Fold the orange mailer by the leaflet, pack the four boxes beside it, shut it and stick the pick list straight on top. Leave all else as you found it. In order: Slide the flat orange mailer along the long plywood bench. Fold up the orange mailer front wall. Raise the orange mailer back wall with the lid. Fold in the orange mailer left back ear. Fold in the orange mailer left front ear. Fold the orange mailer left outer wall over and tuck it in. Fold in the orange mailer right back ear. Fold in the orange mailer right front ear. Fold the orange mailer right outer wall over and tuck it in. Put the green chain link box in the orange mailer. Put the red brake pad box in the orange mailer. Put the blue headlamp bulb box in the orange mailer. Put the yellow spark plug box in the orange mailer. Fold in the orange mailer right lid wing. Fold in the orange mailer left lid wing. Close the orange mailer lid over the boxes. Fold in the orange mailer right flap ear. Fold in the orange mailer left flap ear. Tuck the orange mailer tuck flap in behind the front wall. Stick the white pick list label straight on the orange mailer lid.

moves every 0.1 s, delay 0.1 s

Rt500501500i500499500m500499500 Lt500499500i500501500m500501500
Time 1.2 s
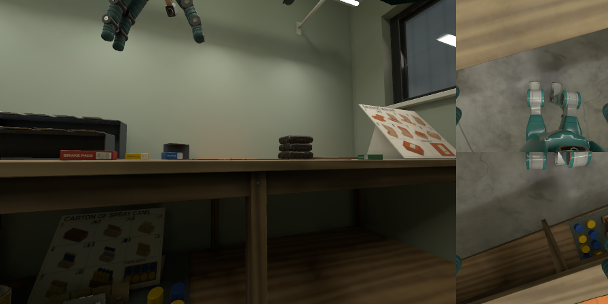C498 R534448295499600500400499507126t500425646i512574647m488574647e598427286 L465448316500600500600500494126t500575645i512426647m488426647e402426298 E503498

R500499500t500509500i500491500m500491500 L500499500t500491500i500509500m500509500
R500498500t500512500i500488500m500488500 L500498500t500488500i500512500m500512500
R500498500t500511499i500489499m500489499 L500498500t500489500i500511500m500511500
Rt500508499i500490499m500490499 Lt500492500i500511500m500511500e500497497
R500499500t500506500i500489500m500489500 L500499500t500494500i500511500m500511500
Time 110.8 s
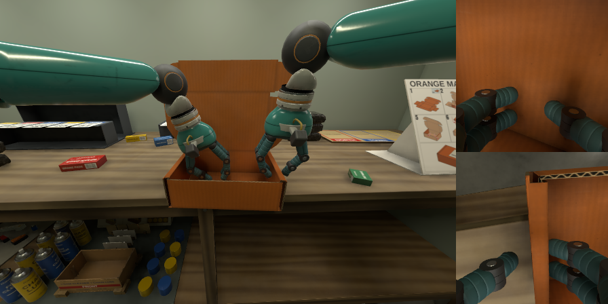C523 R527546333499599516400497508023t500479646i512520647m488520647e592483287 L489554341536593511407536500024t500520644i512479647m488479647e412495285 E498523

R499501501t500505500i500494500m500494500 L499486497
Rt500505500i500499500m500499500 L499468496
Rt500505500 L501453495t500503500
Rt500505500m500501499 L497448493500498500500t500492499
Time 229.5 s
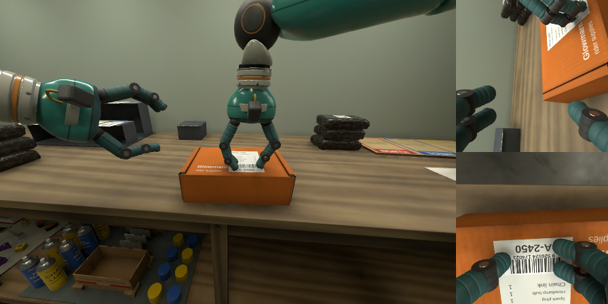C523 R508539328499600501400499505037t500472645i512527646m488527646e574469294 L459519329568535565494590457066t500542645i512459647m488459647e374520236 E498523

hold
hold
R499508498499500498500
R498507500499500495500
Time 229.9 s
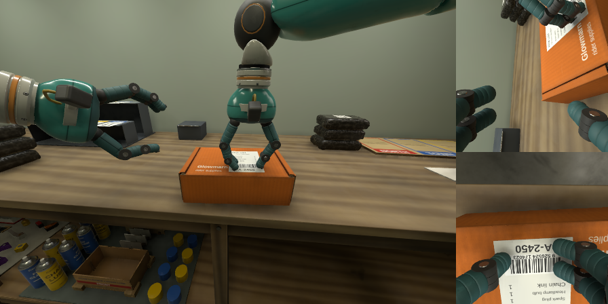C523 R508539328501600501400501505037t500472645i512526646m488527646e573469294 L459519329568535565494590457066t500542645i512459647m488459647e374520235 E498523

R499506506
R501505513i500501501m500501501
R502505521t500501501i500502502
R502505525t500501500i500502502m500502502e487501502
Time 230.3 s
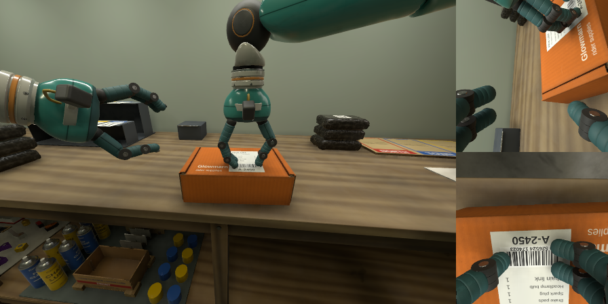C523 R508539333503600500400503505037t500471646i512525646m488525646e569470295 L459519329568535565494590457066t500542645i512459647m488459647e374520236 E498523

R502506526t500501500i500503502
R502506527m500503501
R502506524t500501499m500503501
R502507521i500504501
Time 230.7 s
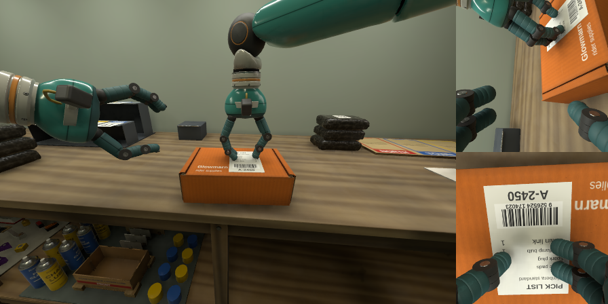C523 R508539342502600500400502505036t500472646i512525646m488525646e565470296 L459519329568535565494590457066t500542645i512459647m488459647e374520236 E498523

R502507516
R502508512m500503501
Ri500504501
R502508504500501498500m500504502
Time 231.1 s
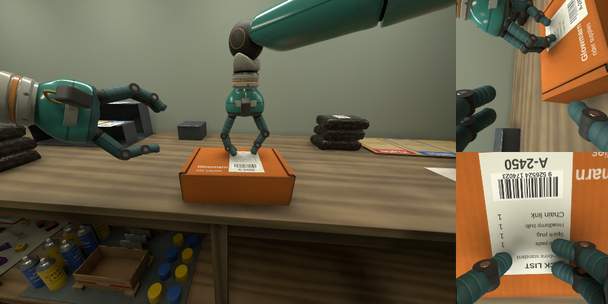C523 R508539347502600500400502505035t500473645i512526646m488525646e560471296 L459519329568535565494590457066t500542645i512459647m488459647e374520236 E498523

Ri500504502
Ri500504502
R502506502t500495500i500509502m500509502
R502494502t500487500i500519501m500519501
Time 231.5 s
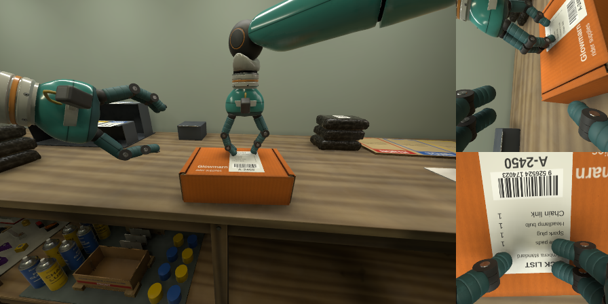C523 R508538348502600500400502505037t500472645i512527647m488526647e560471296 L459519329568535565494590457066t500542645i512459647m488459647e374520236 E498523

R502481501t500486500i500524500m500523500
R505468496i500513499m500514499
R512464489500500500500i500501499m500501499e519477497
R519467482500500501500i500495500m500496500e532477494
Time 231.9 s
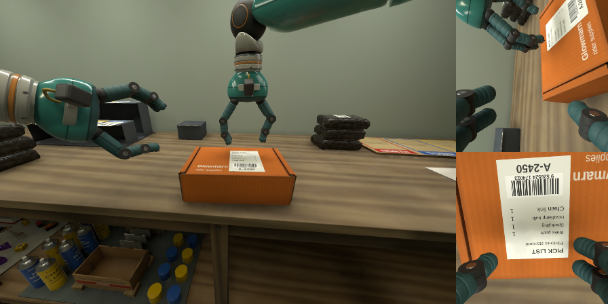C523 R511526345503600500400503505070t500459645i512545647m488545647e565464296 L459519329568535565494590457066t500542645i512459647m488459647e374520235 E498523

R526471476500500502500e540481491
R529473474499500502500e543484487
R529472473499500502500e540484485
R529473473499500502500m500499500e538486483
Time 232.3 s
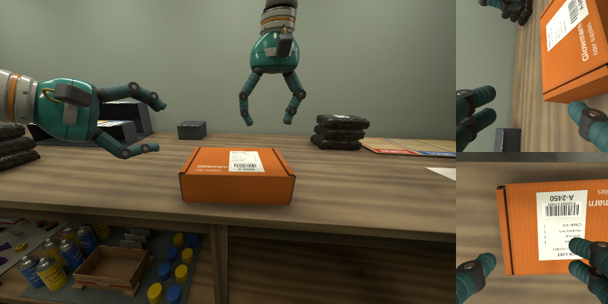C523 R521515336501600501400501505066t500458645i512542647m488542647e578458292 L459519329568535565494590457066t500542645i512459647m488459647e374520235 E498523

R527474475499500502500e534486482
R516485484
R505497495
hold
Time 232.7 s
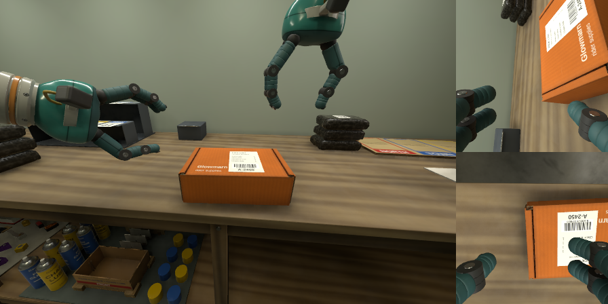C523 R530507327498600500400498505066t500458645i512541647m488541647e592453285 L459519329568535565494590457066t500542645i512459647m488459647e374520235 E498523

hold
R500500500500500500500
hold
hold
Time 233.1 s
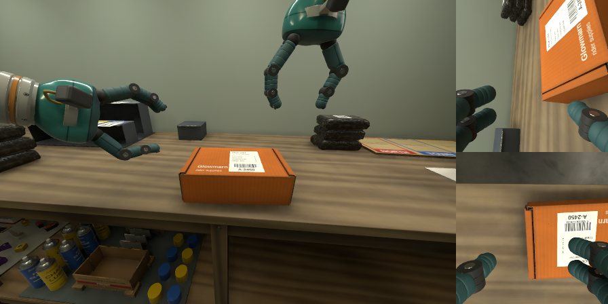C523 R530507327498600500400498505066t500458645i512541647m488541647e592453285 L459519329568535565494590457066t500542645i512459647m488459647e374520235 E498523

hold
hold
hold
hold
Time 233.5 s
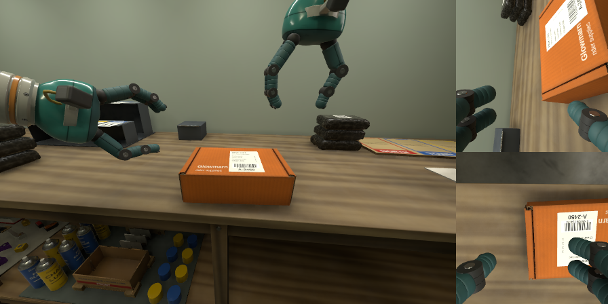C523 R530507327498600500400498505066t500458645i512541647m488541647e592453285 L459519329568535565494590457066t500542645i512459647m488459647e374520235 E498523

hold
hold
hold
hold
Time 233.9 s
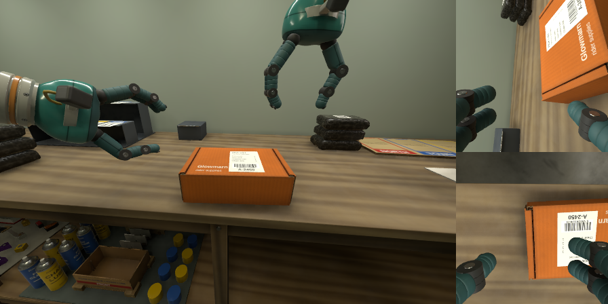C523 R530507327498600500400498505066t500458645i512541647m488541647e592453285 L459519329568535565494590457066t500542645i512459647m488459647e374520235 E498523

done
